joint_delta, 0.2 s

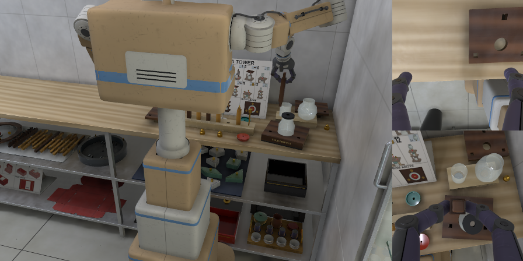R joints 107 52 -125 110 -54 -25 -117, 476 -376 268, 49 -9 -87, -18 -98 1, 13, tips 0 -16 145, 0 14 146. L joints 25 5 -2 90 12 -116 79, 428 310 182, 0 0 -100, 0 -100 0, 126, tips 0 75 146, 0 -74 147. Torso joints 646. Base. Camera -1038 -368 838, 84 22 -49, 26 -97 0

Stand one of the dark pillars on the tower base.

R419542502433594485391487t500524488i500465479 L501500499501500498501500 T499 B500500500
